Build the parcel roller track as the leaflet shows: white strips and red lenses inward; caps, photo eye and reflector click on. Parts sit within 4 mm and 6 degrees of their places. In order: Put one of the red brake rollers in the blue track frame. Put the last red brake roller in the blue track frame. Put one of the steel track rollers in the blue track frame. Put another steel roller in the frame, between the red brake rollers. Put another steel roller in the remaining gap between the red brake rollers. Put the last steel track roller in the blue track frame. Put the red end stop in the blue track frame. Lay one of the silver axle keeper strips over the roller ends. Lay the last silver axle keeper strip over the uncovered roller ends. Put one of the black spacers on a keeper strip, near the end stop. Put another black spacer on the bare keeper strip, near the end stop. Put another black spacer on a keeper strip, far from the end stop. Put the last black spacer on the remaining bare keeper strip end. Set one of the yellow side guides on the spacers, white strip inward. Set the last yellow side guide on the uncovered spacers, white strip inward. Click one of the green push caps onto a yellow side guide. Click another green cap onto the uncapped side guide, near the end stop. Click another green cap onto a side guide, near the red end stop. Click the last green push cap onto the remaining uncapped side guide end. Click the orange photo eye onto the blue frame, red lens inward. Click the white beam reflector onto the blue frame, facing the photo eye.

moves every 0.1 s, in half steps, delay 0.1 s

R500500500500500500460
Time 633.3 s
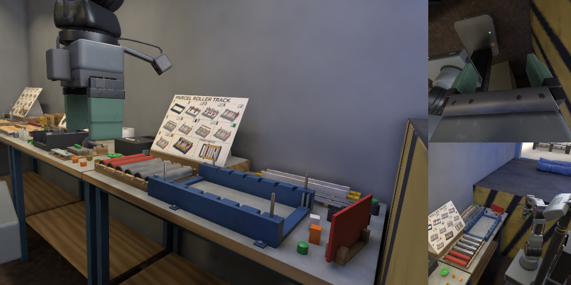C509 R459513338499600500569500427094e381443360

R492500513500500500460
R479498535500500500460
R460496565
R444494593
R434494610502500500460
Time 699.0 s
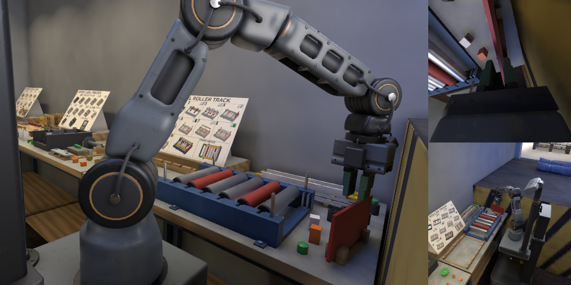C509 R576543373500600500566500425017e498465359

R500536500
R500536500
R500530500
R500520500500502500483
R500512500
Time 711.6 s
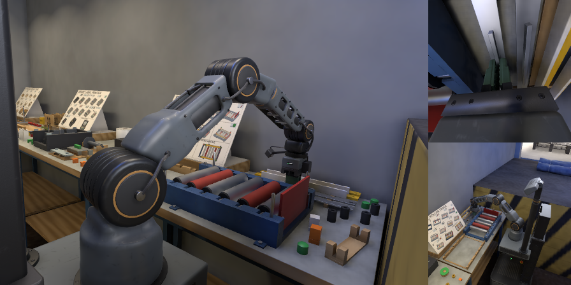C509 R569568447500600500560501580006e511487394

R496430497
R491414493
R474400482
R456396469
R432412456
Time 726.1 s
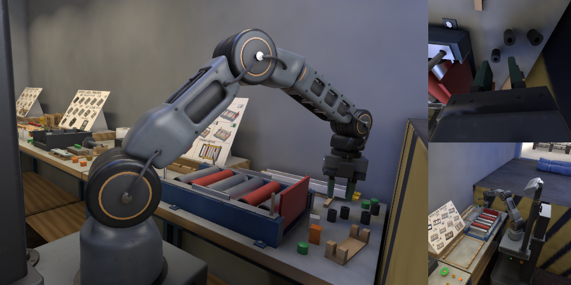C509 R586558408499600500594501466033e514479375

hold
R500500502
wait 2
B501500499
B509500496
B522500491
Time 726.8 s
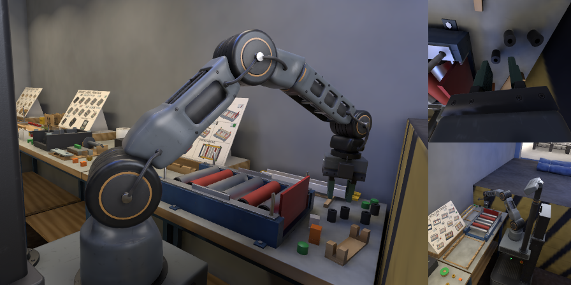C509 R587558408499600500594501466033e515479375

B530500488
B526500490
B513500494
hold
hold
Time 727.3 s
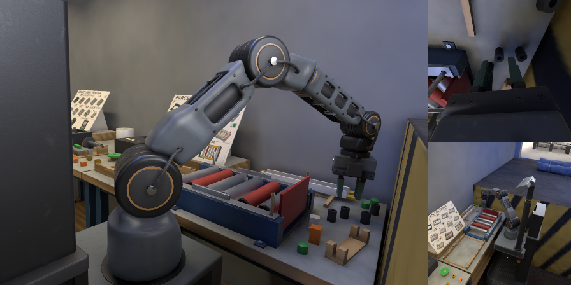C509 R595558413499600500593501463033e522479383

R500500500
hold
hold
R498516500
R498534502498500500500
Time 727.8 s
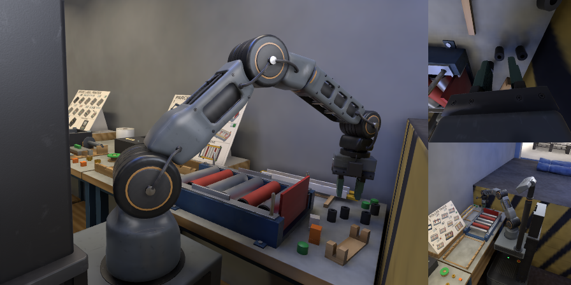C509 R595559413499600500593501463033e522479382

R500542502
R500542500
R500536500
R500526500500500500468
R500514500
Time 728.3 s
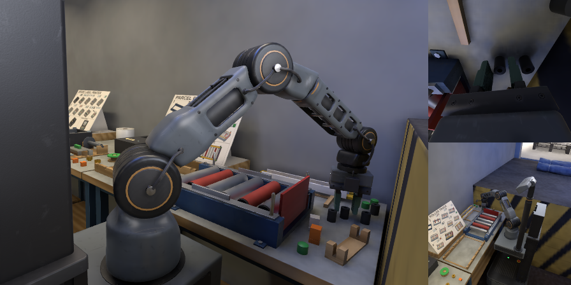C509 R595569413499600499593501463033e525482384

R500508500
hold
hold
hold
hold
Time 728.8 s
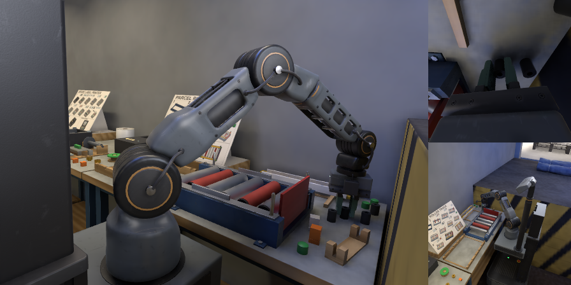C509 R595571413499600499593501463020e525483384

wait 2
R500480500
R496460501
R482440510
R465426517
R446416527502500502500
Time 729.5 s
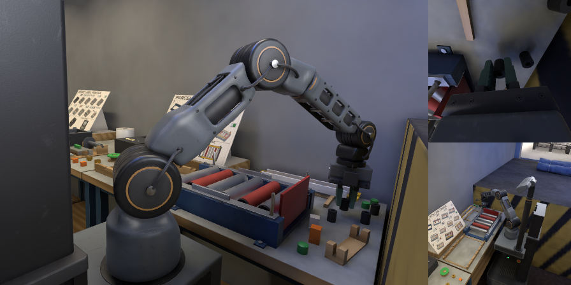C509 R593563414499600500593500463020e522479383

R433416533
R433424533500500500500
R439434532
R446452527
R456474522
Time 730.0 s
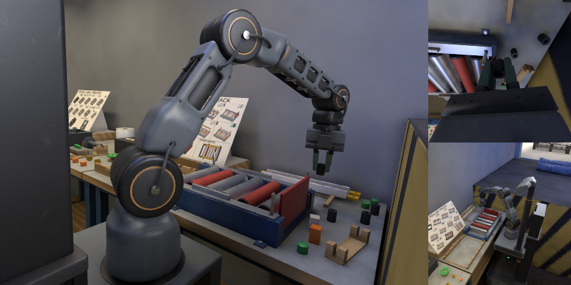C509 R577541422500600500593500463020e506468382

R476498513
R493510505
R500512500
hold
hold
